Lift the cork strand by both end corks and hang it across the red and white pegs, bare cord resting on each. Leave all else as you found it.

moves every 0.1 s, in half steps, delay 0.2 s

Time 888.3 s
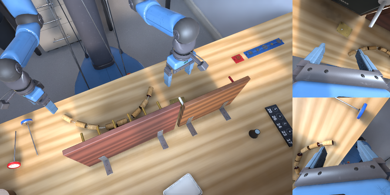C563 R387681336503600492410506543094e370642417 L523669361499600491419494442094e487633433

hold
B500504504
B500515513
B500529525
B499541535
B499548541
R507496504 B499549542
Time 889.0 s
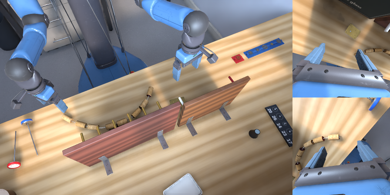C563 R401681338504600492408507538094e378642418 L535668370500600492422495438094e494633439

B499544539
B498535531
B499522520
B500509509
hold
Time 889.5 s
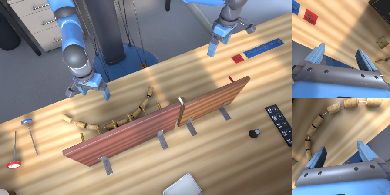C563 R442681350504600492403506525094e409642426 L571669401500600491431493428094e521633464

hold
hold
hold
hold
hold
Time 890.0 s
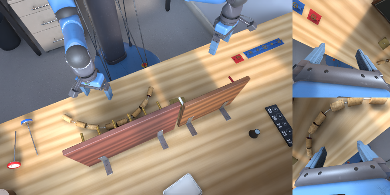C563 R442681349504600493403506525094e410642425 L571669401500600491432494427094e521633464

hold
hold
R494500498503514497500 L491500495499486502500
R491498498502530494497 L485500493495470503497
R485498495503550490500 L474500488490450505500
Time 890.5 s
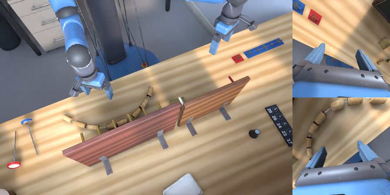C563 R442681349505600493404507529094e410642425 L570669400500600491435493424094e521633464

R481500494506566487500 L463498484489432507495
R477500493509574487500 L459498481488424511500
R477500491512576486495 L457500479488422514500
R477500491512576486500 L457502479489422517500
R478500492512576486500 L460502479487422518495
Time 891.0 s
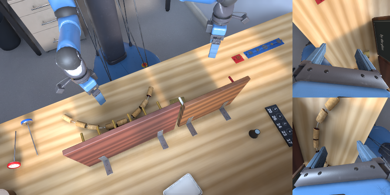C563 R437681348513599495439512579086e408642426 L561669396501598481492482402089e515636468

R478500492513576485500 L459502481487422521500
R478500492514578486496 L459500481488424524500
R477500491515578486500 L459502481489424525500
R477500491516576485500 L457502479488424526496
R478500492519576484500 L456504481488424529500
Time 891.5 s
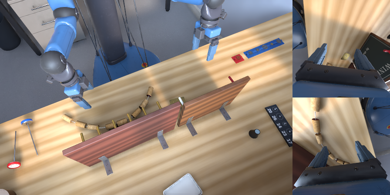C563 R430681345522597494510504599082e407642426 L549669390499596471563477425084e509638472

R478500492519576484496 L459504481490424531500
R477500491519576484500 L459504481491424535500
R477500491521574484500 L459504481491426535496
R479500490521574484500 L460504482492426538500
R478502489523576483496 L457506482492426540500
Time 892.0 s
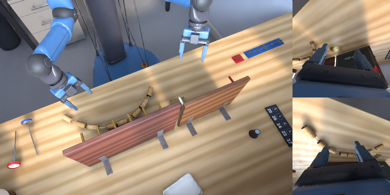C563 R424681343533594492572481567078e406642426 L538671385497592460599499488076e505640476

R477502491524576481500 L459506481492426540500
R477502491524574481500 L459506481493428542495
R478502492526572482500 L459506481495428546500
R477502491527572481495 L457508482494430547500
R478502489527574478500 L459512483495430549500
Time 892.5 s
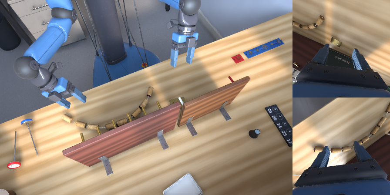C563 R418682340541590487591458499074e405642426 L526672380493587451577537552071e501641480

R478502489527574478500 L460512482497432550496
R477504491529572478500 L460512482498432551500
R477504491529570475496 L460512482499432554500
R478504489529570475500 L460514482500434555500
R478506489531570473500 L462516483500434555496
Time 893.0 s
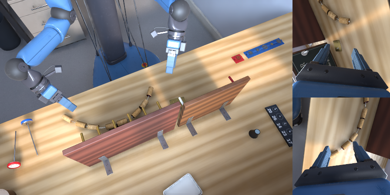C563 R412683337549585479555452432065e404642426 L515676374488580442506559580067e499642484

R478506489532570472500 L462518483500436558500
R478506489532570472496 L463520484502436559500
R478506489533568470500 L465522486503436561500
R479508490532566469500 L468524486505440562496
R481508492529562469500 L471524488505444559500
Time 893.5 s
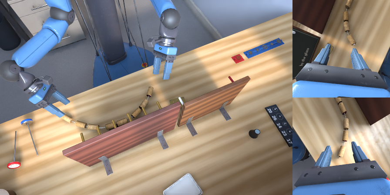C563 R406685334554579470488472405061e403642426 L505681370483573434431539561063e497642486

R482510493526556472497 L475522489504450554500
R487508494520540480500 L482518493504464538500
R493504496512524489500 L491512495503480524500
R497500497505510494500 L496504499501492511500
R500500500501502498500 L500500500
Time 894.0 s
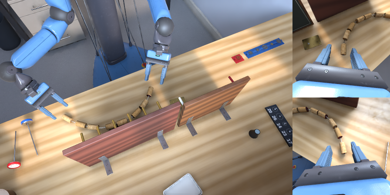C563 R401687332556574462444499417058e403642427 L499687367480569430404501529059e497642487

hold
hold
hold
R503514497500492500497 L492512494500496500497
R505528494500486500493 L485528487500492500492
R506538492500482500500 L482538482500492500500
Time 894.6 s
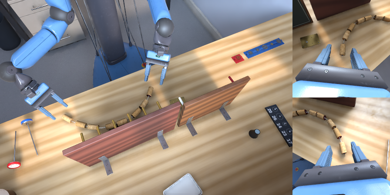C563 R401687332556574462444500417058e403642426 L499687367480568430404500528059e497642487

R508544494500482500494 L484542481500492500488
R507542495 L489540488500494500500
R505534497500496500500 L497534495
R503522500 L500522497
R503512500 L498514499
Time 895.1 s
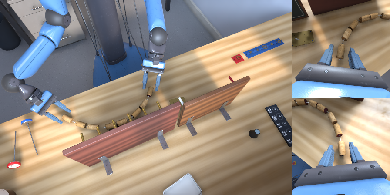C563 R403698330561573470455500411047e400641420 L495698363485568429402500521047e497641482

R501506498
L500502500500500500497
L500500500500500500497
R499498502500500500460
R499500502500500500460 L500500500500500500460
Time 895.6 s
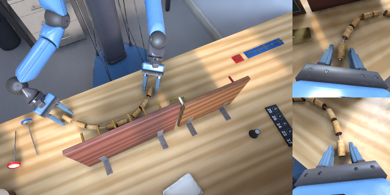C563 R404701330561573470455500410047e400641419 L495701362484568428402500521047e497641482

R500500500500500500460 L502500501500500500460
R500500500500500500462 L502500501500500500470
hold
R500500500
hold
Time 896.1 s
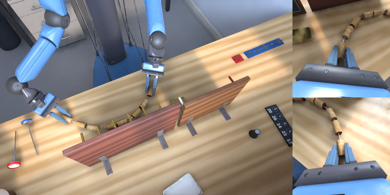C563 R404701330561573470455500410023e400641419 L495701362484568428402500521023e497641482

hold
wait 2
R499496492 L505498494
R500494482 L512496486
R499490467 L522490474
R501486456 L531482466
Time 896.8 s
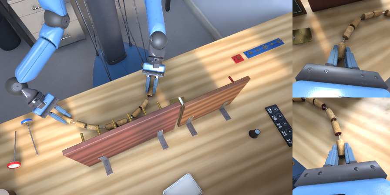C563 R404700328561573470455500410023e399640417 L496700361484568428402500521023e497641480

R502474452 L537472463500498500500
R506460456 L537460466500496500500
R516446469498500499500 L538446477500494500500
R526436482497500497500 L542438491498492499500
R545434499498500496500 L553434506497492500500
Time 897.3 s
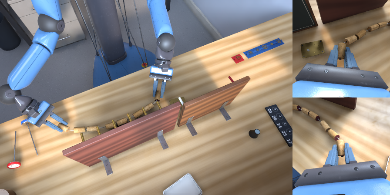C563 R405692317561573470455500410023e397638409 L506691352486568428402500519023e499640473

R561436512498500496500 L558436518497492500500
R568440519498500496500 L563440525497490500500
R573444520497500495500 L567442526497490500500
R574448521 L570446526497490500500
R577452521498500496500 L573452528498490499500
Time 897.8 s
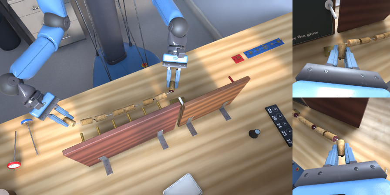C563 R421675319563571468455500411023e402640415 L522674357492566425401500510023e501640477

R581460522498498496500 L576460528498490499500
R583464523497498495500 L578464529497490500500
R584468525497500495500 L580468529497490500500
R586470523498500496500 L582470530498490499500
R586474523498500496500 L582472530498490499500
